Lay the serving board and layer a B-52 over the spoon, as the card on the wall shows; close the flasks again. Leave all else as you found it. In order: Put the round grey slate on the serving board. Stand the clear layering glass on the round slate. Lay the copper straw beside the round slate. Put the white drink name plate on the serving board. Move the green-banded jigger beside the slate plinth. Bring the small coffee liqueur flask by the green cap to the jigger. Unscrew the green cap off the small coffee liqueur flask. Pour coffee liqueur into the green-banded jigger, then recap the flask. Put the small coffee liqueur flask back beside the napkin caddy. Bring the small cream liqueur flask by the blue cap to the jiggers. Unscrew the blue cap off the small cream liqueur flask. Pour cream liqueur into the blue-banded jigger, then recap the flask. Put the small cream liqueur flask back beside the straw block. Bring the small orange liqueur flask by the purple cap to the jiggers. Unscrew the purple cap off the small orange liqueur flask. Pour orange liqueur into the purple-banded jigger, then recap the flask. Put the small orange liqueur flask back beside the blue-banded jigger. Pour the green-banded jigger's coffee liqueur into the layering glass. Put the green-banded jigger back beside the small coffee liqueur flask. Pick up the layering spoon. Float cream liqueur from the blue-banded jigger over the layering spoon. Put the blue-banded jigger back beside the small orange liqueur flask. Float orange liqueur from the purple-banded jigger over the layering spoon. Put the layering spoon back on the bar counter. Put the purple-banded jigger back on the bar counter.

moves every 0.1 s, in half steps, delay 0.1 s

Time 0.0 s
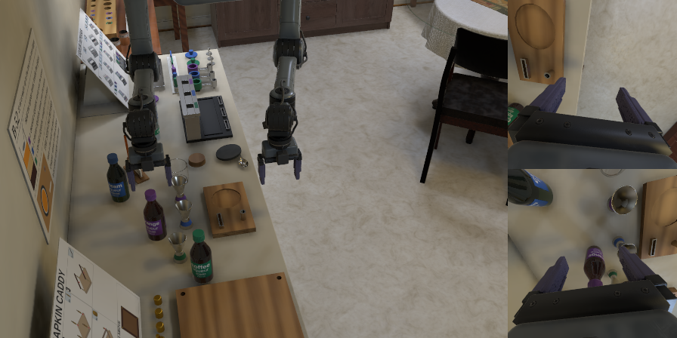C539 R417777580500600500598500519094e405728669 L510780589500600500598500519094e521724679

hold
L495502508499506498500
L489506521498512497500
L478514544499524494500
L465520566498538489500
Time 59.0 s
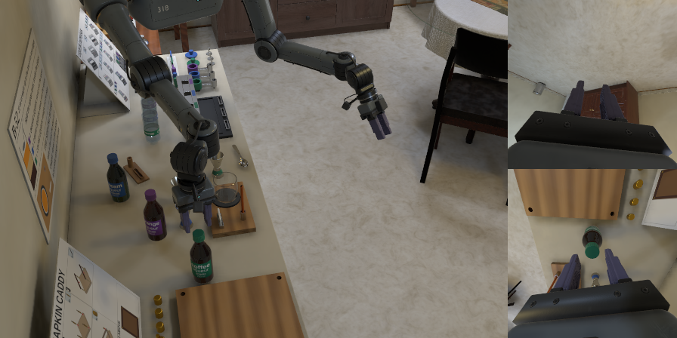C539 R455766523500600500409500459046e424699601 L601791655540581457564509576031e507743730

R502542499
R502528499
hold
R499504498
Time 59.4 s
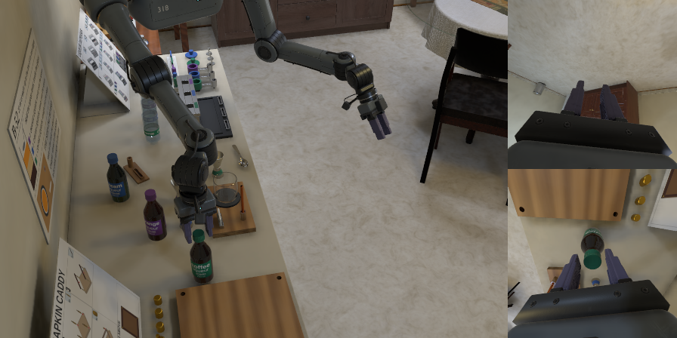C539 R455774523500600500409500459046e424698600 L601791655540581457564509576031e507743730

hold
R500500500500502500474
hold
R501500502500500500500
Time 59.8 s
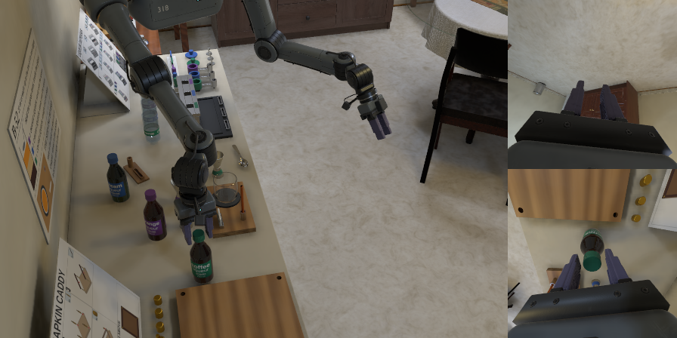C539 R455774523500600500408500460046e424698600 L601791655540581457564509576031e507743730

hold
R500500500
hold
hold
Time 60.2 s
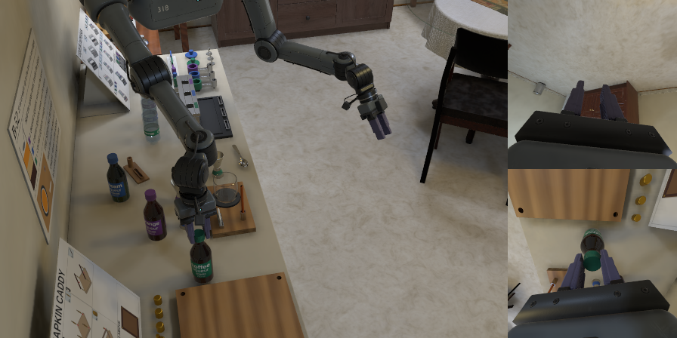C539 R455774523500600500409500460031e424698600 L601791655540581457564509576031e507743730

hold
R501484502 L488500496499508498540
R505468504497494499500 L470500490499520494540
R525452518491478496500e502546534 L444498481497536488540
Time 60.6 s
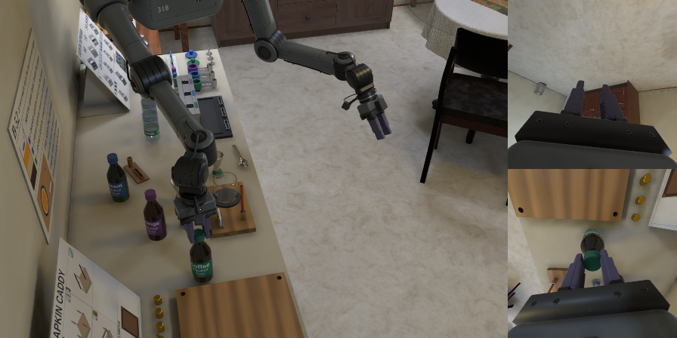C539 R456772524500600500409500459031e424699602 L599791654539580455568508573031e506743731

R546444540483462492500e496572551 L420496474497550483540
R560446559478454490500e487578555 L407496475496556482538
R564450566476450491500e475570551 L403492475495560480500
R565456571475450494500e470562547 L399488473492562479500
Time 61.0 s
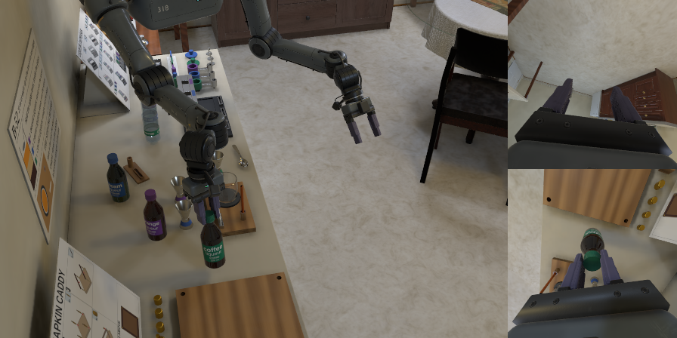C539 R466761534508599486425497434031e421716613 L581790649529574440591499542081e501743741

R562460574475452494500e470552542 L400488475490560480500
R557466582478454495500e469548538 L397488477487558482500
R552472585479458496500e469544533 L398484478485556483500
R547480588481462495500e470536532 L397482481485556483500
